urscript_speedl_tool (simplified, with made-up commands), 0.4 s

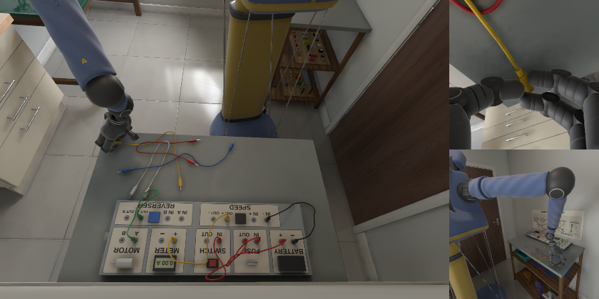R -375 777 483, -38 92 6, -50 -15 -85, 0, tips 0 -11 158, 15 12 160, -15 5 159. Base. Camera 793, 7 86 51, 100 -8 0

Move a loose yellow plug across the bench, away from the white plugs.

speedl(in_tool([0.008, -0.003, 0.018, 0.00, 0.00, 0.00]), a=5)
rq_move(255)
set_thumb([0.000, 0.000, 0.000])
set_index([0.000, 0.000, 0.000])
set_middle([0.000, 0.000, 0.000])
set_base([0.000, 0.000, 0.000])
